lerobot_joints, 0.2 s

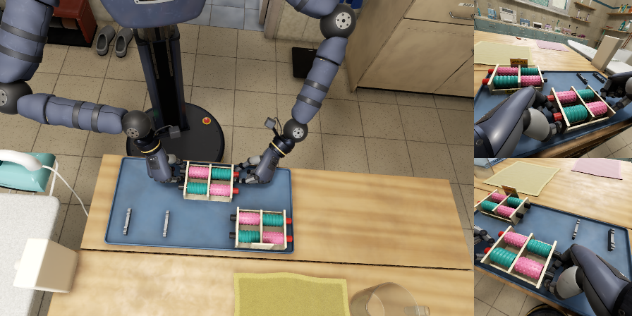R joints 38 36 -72 108 28 -63 103, 460 -44 34, -13 54 -83, 89 -30 -34, 8, tips 15 30 124, 15 61 126, 7 45 62, -10 42 56, -22 42 51. L joints 65 45 -111 80 2 19 122, 518 121 32, -26 -69 -67, -94 35 0, 7, tips 15 -31 124, 17 -62 126, 7 -45 63, -10 -43 56, -22 -42 51. Torso joints 826. Camera 856 -84 937, -39 22 -89, 31 95 10
{"right_j1.pos": 38.1, "right_j2.pos": 36.5, "right_j3.pos": -71.9, "right_j4.pos": 107.9, "right_j5.pos": 28.2, "right_j6.pos": -63.2, "right_j7.pos": 103.0, "right_grip.pos": 8, "right_thumb_x.pos": 15.0, "right_thumb_y.pos": 30.4, "right_thumb_z.pos": 124.4, "right_index_x.pos": 15.3, "right_index_y.pos": 61.1, "right_index_z.pos": 126.1, "right_middle_x.pos": 6.6, "right_middle_y.pos": 44.7, "right_middle_z.pos": 62.4, "right_ring_x.pos": -10.0, "right_ring_y.pos": 42.1, "right_ring_z.pos": 56.1, "right_little_x.pos": -21.9, "right_little_y.pos": 41.9, "right_little_z.pos": 50.8, "left_j1.pos": 65.0, "left_j2.pos": 45.4, "left_j3.pos": -110.6, "left_j4.pos": 79.7, "left_j5.pos": 1.7, "left_j6.pos": 19.4, "left_j7.pos": 122.3, "left_grip.pos": 8, "left_thumb_x.pos": 15.2, "left_thumb_y.pos": -30.9, "left_thumb_z.pos": 124.1, "left_index_x.pos": 16.5, "left_index_y.pos": -61.7, "left_index_z.pos": 125.8, "left_middle_x.pos": 6.8, "left_middle_y.pos": -45.1, "left_middle_z.pos": 63.0, "left_ring_x.pos": -10.0, "left_ring_y.pos": -43.2, "left_ring_z.pos": 55.6, "left_little_x.pos": -21.9, "left_little_y.pos": -41.6, "left_little_z.pos": 50.5, "t1.pos": 826.0}

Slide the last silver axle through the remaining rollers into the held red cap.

{"right_j1.pos": 38.1, "right_j2.pos": 36.5, "right_j3.pos": -71.9, "right_j4.pos": 107.9, "right_j5.pos": 28.3, "right_j6.pos": -63.1, "right_j7.pos": 102.9, "right_grip.pos": 13, "right_thumb_x.pos": 15.5, "right_thumb_y.pos": 25.9, "right_thumb_z.pos": 124.4, "right_index_x.pos": 14.8, "right_index_y.pos": 67.2, "right_index_z.pos": 126.1, "right_middle_x.pos": 6.6, "right_middle_y.pos": 44.7, "right_middle_z.pos": 63.3, "right_ring_x.pos": -10.5, "right_ring_y.pos": 41.7, "right_ring_z.pos": 56.8, "right_little_x.pos": -21.6, "right_little_y.pos": 41.9, "right_little_z.pos": 50.7, "left_j1.pos": 65.0, "left_j2.pos": 45.3, "left_j3.pos": -110.6, "left_j4.pos": 79.5, "left_j5.pos": 1.7, "left_j6.pos": 19.5, "left_j7.pos": 122.3, "left_grip.pos": 13, "left_thumb_x.pos": 15.3, "left_thumb_y.pos": -26.9, "left_thumb_z.pos": 124.1, "left_index_x.pos": 16.5, "left_index_y.pos": -66.7, "left_index_z.pos": 125.8, "left_middle_x.pos": 6.8, "left_middle_y.pos": -45.2, "left_middle_z.pos": 64.0, "left_ring_x.pos": -10.3, "left_ring_y.pos": -42.6, "left_ring_z.pos": 55.6, "left_little_x.pos": -21.5, "left_little_y.pos": -41.6, "left_little_z.pos": 50.5, "t1.pos": 826.0}
